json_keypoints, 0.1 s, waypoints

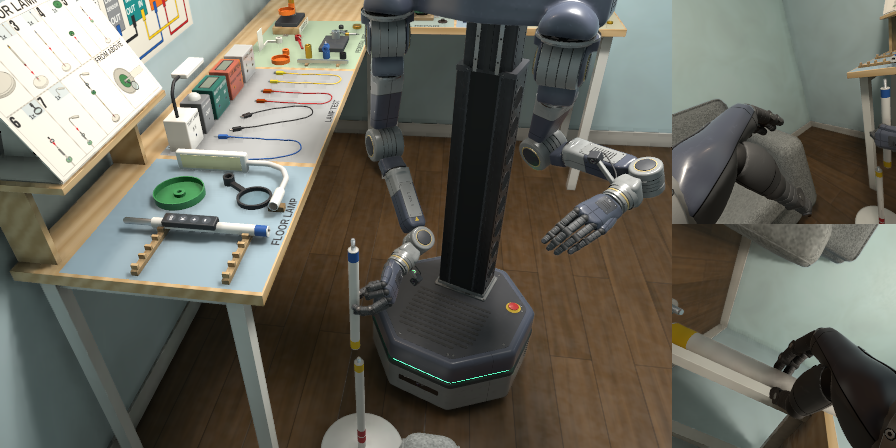R 470 -85 613, 67 -69 -26, 72 70 0, 19, tips 15 29 124, 24 63 126, 7 63 125, -10 37 59, -22 42 51. L 286 307 839, 40 -50 -77, -86 9 -50, 96, tips 15 12 123, 21 -106 124, 4 -106 125, -13 -107 122, -28 -104 102. Base. Camera 1308 442 1604, -66 -45 -60, -53 84 -5
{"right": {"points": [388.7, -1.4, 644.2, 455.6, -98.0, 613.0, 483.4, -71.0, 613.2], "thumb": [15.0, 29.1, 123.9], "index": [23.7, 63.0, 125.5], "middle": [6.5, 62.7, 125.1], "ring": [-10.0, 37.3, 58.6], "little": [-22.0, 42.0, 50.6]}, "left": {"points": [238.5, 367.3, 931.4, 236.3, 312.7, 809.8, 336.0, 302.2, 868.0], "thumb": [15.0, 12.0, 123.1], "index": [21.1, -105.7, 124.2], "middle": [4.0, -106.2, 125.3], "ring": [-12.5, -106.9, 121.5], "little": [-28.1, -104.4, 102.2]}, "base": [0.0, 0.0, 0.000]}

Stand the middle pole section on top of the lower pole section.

{"right": {"points": [409.8, 19.6, 638.9, 481.9, -72.0, 607.7, 499.5, -54.9, 607.9], "thumb": [16.6, 56.2, 113.1], "index": [21.3, 49.3, 120.7], "middle": [5.2, 49.8, 119.4], "ring": [-10.1, 37.8, 58.2], "little": [-21.5, 41.6, 50.9]}, "left": {"points": [238.2, 366.6, 931.4, 236.0, 312.2, 809.8, 335.8, 301.7, 868.0]}, "base": [-0.2, 0.5, 0.000]}
